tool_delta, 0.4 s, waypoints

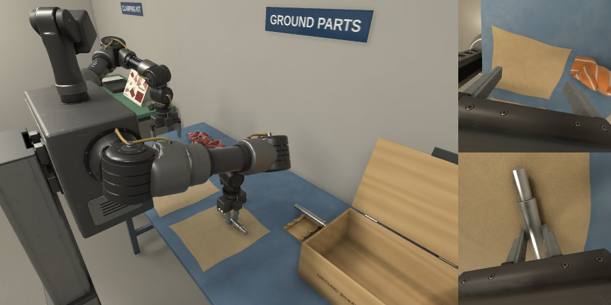R 1 783 837, 0 100 0, 79 0 61, 28. L -289 571 1139, 0 100 0, 78 0 62, 110. Base. Camera 803, -1 49 87, 100 1 0

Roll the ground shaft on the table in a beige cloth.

R499500502500500500515 L500500500 B500500500
